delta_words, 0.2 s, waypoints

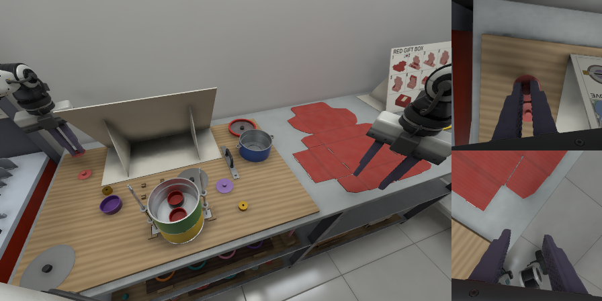R 380 390 292, 0 100 0, 71 0 -71, 49. L -523 454 457, 1 100 0, 84 -1 54, 12. Base. Head 13 45. Camera 531, 0 71 71, 100 0 0

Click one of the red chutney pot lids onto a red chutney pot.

R right 0 L up 54 tipaway 0 close 12 B500500500
